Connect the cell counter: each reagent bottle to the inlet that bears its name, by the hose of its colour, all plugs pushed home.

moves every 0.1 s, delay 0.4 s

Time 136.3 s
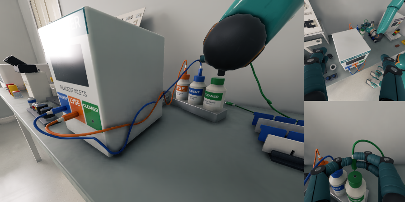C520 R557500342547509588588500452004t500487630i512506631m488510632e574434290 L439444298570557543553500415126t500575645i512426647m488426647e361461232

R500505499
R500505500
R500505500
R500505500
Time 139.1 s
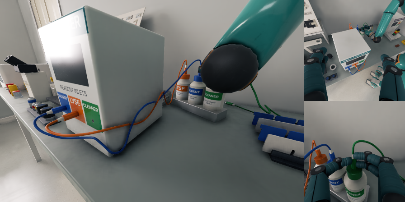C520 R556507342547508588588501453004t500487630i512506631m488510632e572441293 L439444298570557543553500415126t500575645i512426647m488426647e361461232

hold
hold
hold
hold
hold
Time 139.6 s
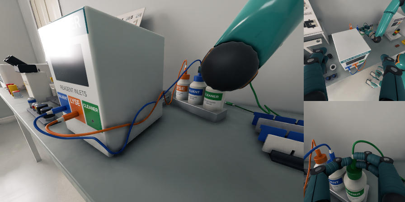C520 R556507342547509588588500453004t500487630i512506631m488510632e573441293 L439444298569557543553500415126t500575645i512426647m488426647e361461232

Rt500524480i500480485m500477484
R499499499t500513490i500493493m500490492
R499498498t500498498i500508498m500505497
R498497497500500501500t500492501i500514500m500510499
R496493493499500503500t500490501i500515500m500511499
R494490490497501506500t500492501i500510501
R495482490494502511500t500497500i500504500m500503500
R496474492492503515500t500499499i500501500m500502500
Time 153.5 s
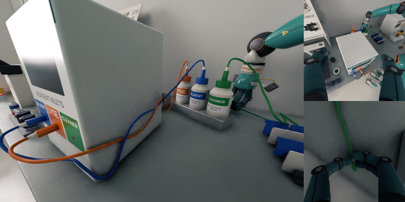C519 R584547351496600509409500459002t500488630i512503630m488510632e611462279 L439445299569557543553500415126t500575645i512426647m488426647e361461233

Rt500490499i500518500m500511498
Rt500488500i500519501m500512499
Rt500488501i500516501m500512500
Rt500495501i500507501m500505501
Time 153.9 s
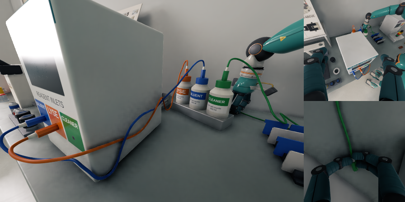C519 R584549351496600509410500457002t500487630i512503630m488510632e611464280 L439445299569557543553500415126t500575645i512426647m488426647e361461233

Rt500499500
hold
Ri500499500
hold
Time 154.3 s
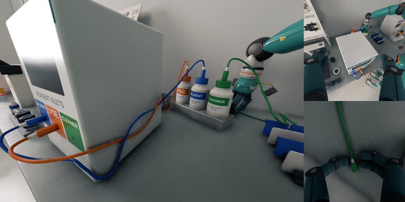C519 R584550351496600509410500457026t500477629i512521630m488521630e611464280 L439445299569557543553500415126t500575645i512426647m488426647e361461233

R500499500
R500498500
hold
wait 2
R500500501
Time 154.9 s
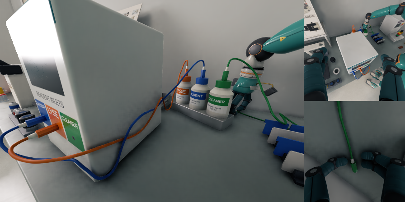C519 R584549351496600509410500457029t500476629i512522630m488523631e611464280 L439445299569557543553500415126t500575645i512426647m488426647e361461233

R499500503500498500500
R498500505500497500500
R498500505500496500500
R499500505500494500500
R500500504500491500500
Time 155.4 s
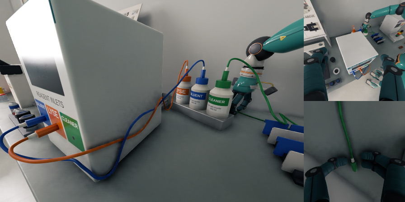C519 R584549351496600509410500456029t500476629i512522630m488523631e611464280 L439445299569557543553500415126t500575645i512426647m488426647e361461233

R500500503500491500500
R499501501
R499503501
R500503500
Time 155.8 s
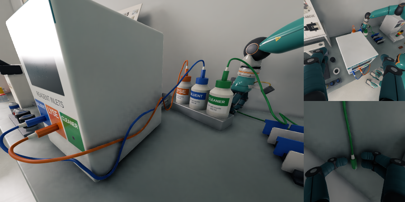C519 R583549353495600508414500449029t500476629i512522630m488523631e609465281 L439445299569557543553500415126t500575645i512426647m488426647e361461233

R501503500
R501503500
R500500500i500501501
hold
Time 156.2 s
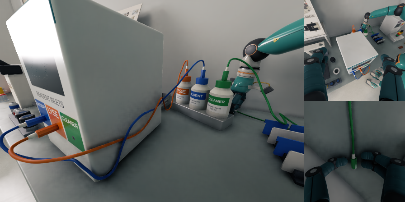C519 R583550354495600508417500444029t500476629i512522630m488523631e609466282 L439445299569557543553500415126t500575645i512426647m488426647e361461233

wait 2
Ri500501502
hold
Rt500503500i500498501m500496500
R501501500t500505500i500495500m500495500
R501501499i500495500m500495500
Rt500504500i500495500m500495500
Ri500495500m500495500
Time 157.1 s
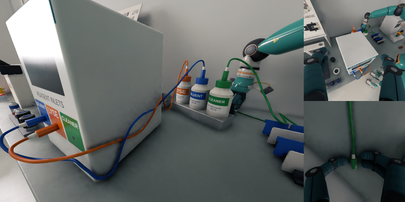C519 R583550354495600508417500444029t500476629i512522630m488523631e609466282 L439445299569557543553500415126t500575645i512426647m488426647e361461233

Rt500502500i500495500m500495500
Rt500503500i500495500m500495500
Rt500504500i500496501m500495500
Rt500504500i500496501m500495500
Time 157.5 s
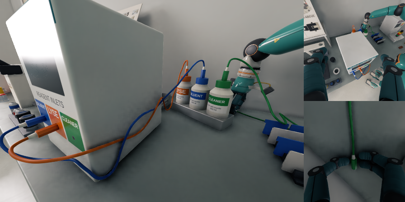C519 R583550353495600508417500444018t500481629i512516630m488517631e609466282 L439445299569557543553500415126t500575645i512426647m488426647e361461233

Rt500499500i500495501m500500499
Ri500495500m500500499
R500498500t500504497i500497498m500496497
R500494500t500516490i500490493m500487493
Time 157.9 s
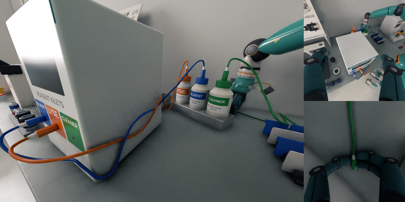C519 R583550353495600508417500444011t500484630i512512630m488512631e609466282 L439445299569557543553500415126t500575645i512426647m488426647e361461233

R500487501t500524483i500484488m500480488
R500483500t500525481i500481486m500478486
R500480499
R500480500t500525480i500480486m500477485
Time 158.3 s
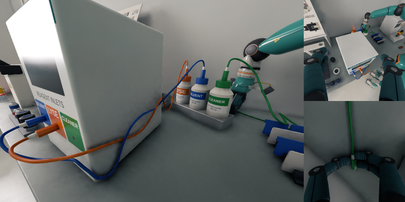C519 R583550353495600508417500444009t500483630i512507631m488511630e609465281 L439445299569557543553500415126t500575645i512426647m488426647e361461233

R500486501
Rm500476484
hold
R500500500
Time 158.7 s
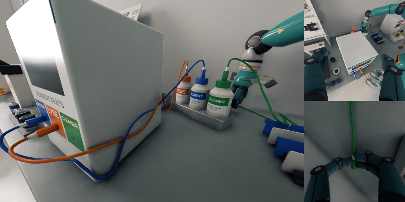C519 R583543353495600508417500444005t500487629i512507630m488510630e610462280 L439445299569557543553500415126t500575645i512426647m488426647e361461233

R499499500
R499491500
R500480499
R500467499500499501500
R500458498500499502500
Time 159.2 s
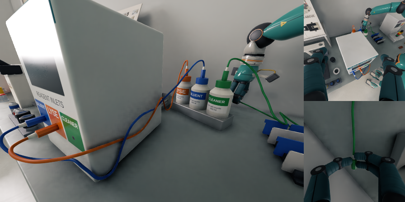C519 R583539354495600508417500444004t500487629i512507630m488510631e610460280 L439445299569557543553500415126t500575645i512426647m488426647e361461233

R500450498500499502500
R500446497500499502500
R499445496501498503500
R499445494501497504500
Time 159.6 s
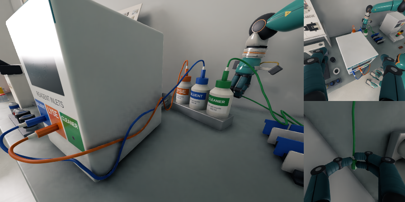C519 R583531353494599508417500444004t500487629i512507630m488510631e611457279 L439445299569557543553500415126t500575645i512426647m488426647e361461233

R499446492501497505500e502479491
R499446491501497505500e501478491
R498446490501496506500
R497447488501494508500
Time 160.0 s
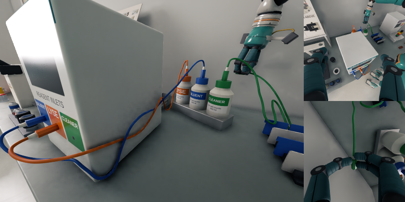C519 R583508352491599509418498442004t500487629i512507630m488510631e613448276 L439445299569557543553500415126t500575645i512426647m488426647e361461233

R496448485501493510500
R495449482502493511500
R493451479501492513500
R491454475500491515500
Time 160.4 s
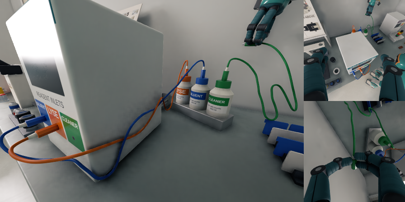C519 R582485349483598510422493438004t500487629i512507630m488510631e614439271 L439445299569557543553500415126t500575645i512426647m488426647e361461233

R488457472499490518500
R485461468498489521500
R480468465497488523500
R476474463495488524500
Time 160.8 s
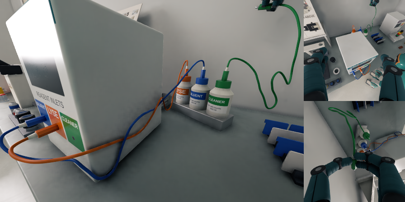C519 R580462341466593510431482430004t500487629i512507630m488510631e616435267 L439445299569557543553500415126t500575645i512426647m488426647e361461233

R471481462492489524500e513507486
R467487462490490524500
R463492464488491523500
R461496465487492522500t500526479i500479486
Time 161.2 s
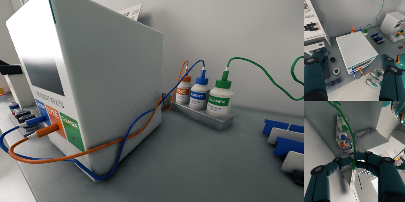C519 R572445327439579500451462421004t500487629i512507630m488510631e619434262 L439445299569557543553500415126t500575645i512426647m488426647e361461233

R458500467486493520500
R456503469485495518500
R454505471484496516500
R452508473484497514500
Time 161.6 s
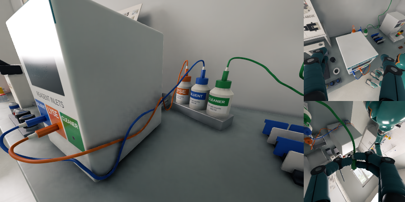C519 R558438310417553480480439423004t500487629i512507630m488510631e625438256 L439445299569557543553500415126t500575645i512426647m488426647e361461233

R451510475484498512500e500507504
R450511477484499511500
R449512478484500509500
R448514480484502506500
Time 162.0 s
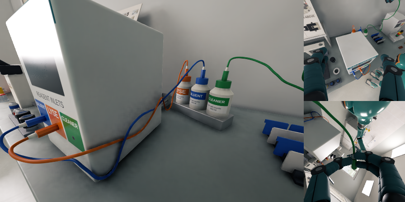C519 R540437295409523464505422438004t500488630i512507630m488510632e629443253 L439445299569557543553500415126t500575645i512426647m488426647e361461233

R447515483484503504500
R447516484485503503500
R447517486485505501500
R447518488485506498500e477517532
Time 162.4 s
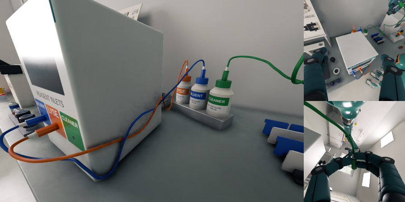C519 R516441283408496460521410461004t500488630i512507630m488510632e627448259 L439444299569557543553500415126t500575645i512426647m488426647e361461233

R447520489486507496500e471519534
R447522491487508495500
R449525493487510493500
R452525495488511491500
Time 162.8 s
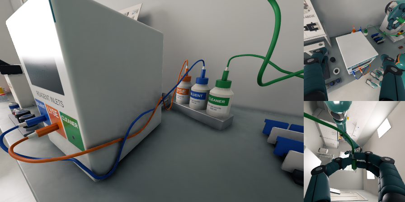C519 R494446277407485468522404481004t500488630i512507630m488510632e618456272 L439444299569558543553500415126t500575645i512426647m488426647e361461233

R455527496489511488500
R458528498490512487500
R461530499491514485500
R464532500492515483500e448511516
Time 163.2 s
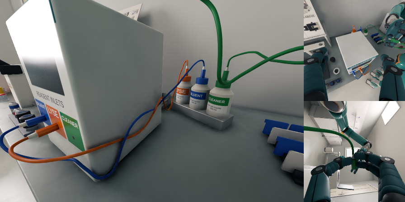C519 R475454273403487480514401496004t500488630i512507630m488510632e607465283 L439445299569558543553500415126t500575645i512426647m488426647e361461233

R467535501492515480500
R471538502492516478500
R478541503493516477500
R484541503495516476500
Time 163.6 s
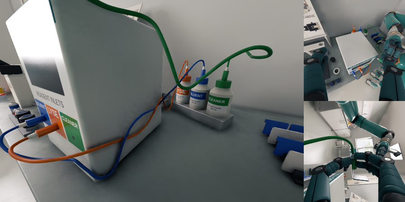C519 R457466273400504498496401510004t500488630i512507630m488510632e587479293 L439444299569558543553500415126t500575645i512426647m488426647e361461233

R491541502495515475500e455476502
R497543501495513474500
R505545501496512473500
R511547499496510473500
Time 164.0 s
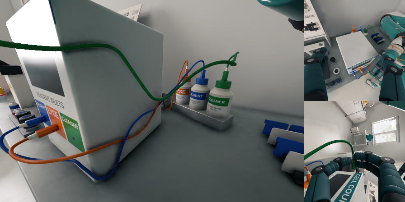C519 R444484274408536517469408524004t500488630i512507630m488510632e564476298 L439445299569558543553500415126t500575645i512426647m488426647e361461233

R518547497496508474500
R523545496497506475500e480496496
R525540496497503478500
R523533495498501482500
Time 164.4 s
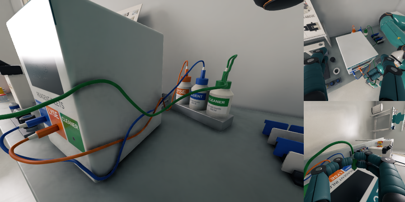C519 R444506275438572531440431539004t500488630i512507630m488510632e543468297 L439445299569558543553500415126t500575645i512426647m488426647e361461233

R519525495498500487500
R514517496499500491500
R508509498
hold
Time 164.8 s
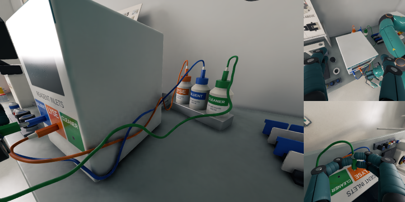C519 R454523273465588532424454546004t500488630i512507630m488510632e537467295 L439445299569557543553500415126t500575645i512426647m488426647e361461233

hold
hold
hold
hold
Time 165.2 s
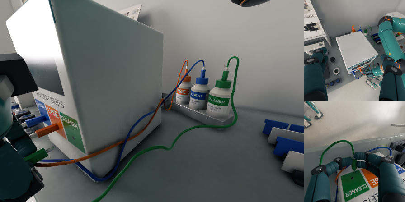C519 R460531272478593531419465546004t500488630i512507630m488510632e536469295 L439444299569557543553500415126t500575645i512426647m488426647e361461233

hold
R501499500
R502498500499500500500
R503497500
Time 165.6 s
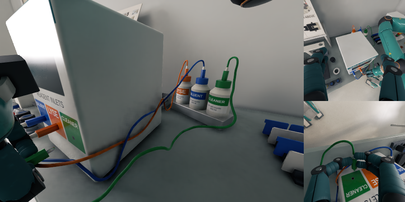C519 R460531272478593531419465547004t500488630i512507630m488510632e536469295 L439445299569557543553500415126t500575645i512426647m488426647e361461233

R504497500499501500500
R504497501499501501500
R504498502
R504499503
R503499504499501500500
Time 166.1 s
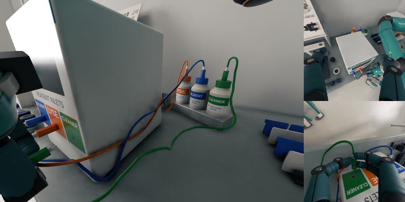C519 R462530272478593530419466547004t500488630i512507630m488510632e537468295 L439445299569557543553500415126t500575645i512426647m488426647e361461233

R503499504
R503500505500500500500
R503501505
R503500504
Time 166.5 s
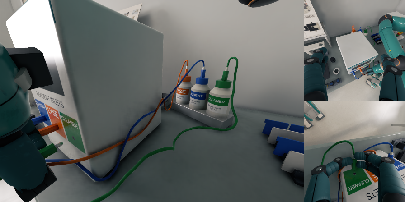C519 R463529273478593529419466548004t500488630i512507630m488510632e540468296 L439445299569557543553500415126t500575645i512426647m488426647e361461233

R503500504
R502500503
R502499503
R503498504i500478484m500475482
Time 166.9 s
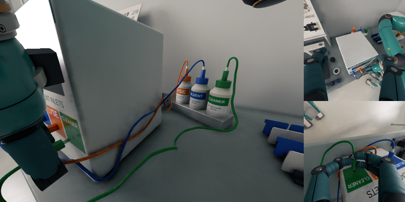C519 R464529275478593529420466548004t500488630i512507631m488510632e542468296 L439445299569557543553500415126t500575645i512426647m488426647e361461233

R504499505
R504499506
R505499507
R505499508
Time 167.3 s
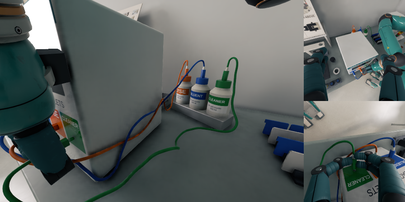C519 R465529276477593528419466548004t500488630i512507631m488510632e543468297 L439445299569557543553500415126t500575645i512426647m488426647e361461233

R506499509
R506499510
R507499511
R508499512
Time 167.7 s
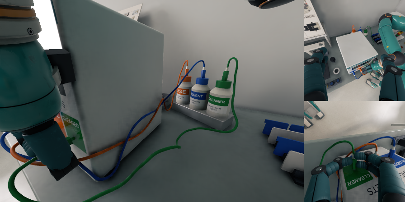C519 R466529277477593528419466548004t500488630i512507630m488510632e545468297 L439444299570557543553500415126t500575645i512426647m488426647e361461233

R509500514
R509500515
R508500513
R509500515
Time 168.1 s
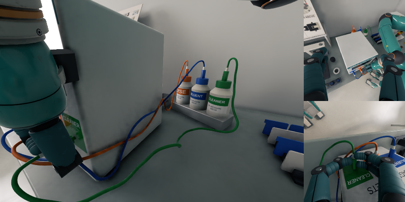C519 R466529277477593527419466548004t500488630i512507630m488510632e546468298 L439444299570557543553500415126t500575645i512426647m488426647e361461233

R510500516e509495501
R501500502500500500500e499500500
R501501502501501499500
R501501502500501500500
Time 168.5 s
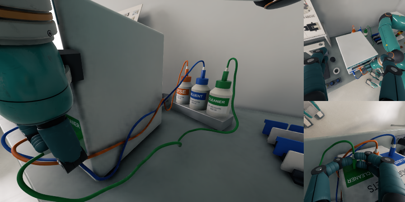C519 R467529278476593527419466547004t500488630i512507630m488510632e548468298 L439444298570557543553500415126t500575645i512426647m488426647e361461233

hold
hold
hold
R501500501501502499500
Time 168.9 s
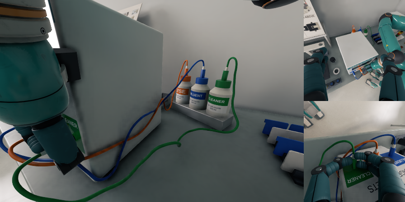C519 R466529278476593527419466548004t500488630i512507630m488510632e546468297 L439444299569558543553500415126t500575645i512426647m488426647e361461233

R500500500
hold
hold
hold
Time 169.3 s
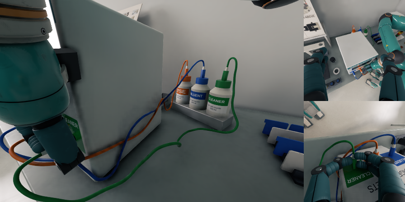C519 R466529278477593528419466548004t500488630i512507630m488510632e546468297 L439444299569557543553500415126t500575645i512426647m488426647e361461233

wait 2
Rt500524481i500481487m500477484
Rt500513490i500493494m500489492
R500498499t500498498i500508499m500504497
R500496498t500491501i500513500m500510498
R499490496500501500500t500490501i500514500m500510498
R497485494500502501500t500491500i500509501m500508500
R489480494501506502500t500497500
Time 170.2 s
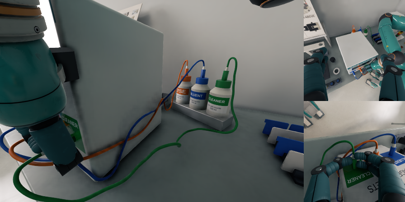C519 R466529278478593529420466549006t500487630i512508630m488511632e545468297 L439444299569557543553500415126t500575645i512426647m488426647e361461233

R479477495501510502500t500499500i500502501m500502501
R468479499501514503500t500491501i500509500m500510500
R460482501502516504500t500486505i500517509m500517509
R458483500500515502500t500484507i500516508
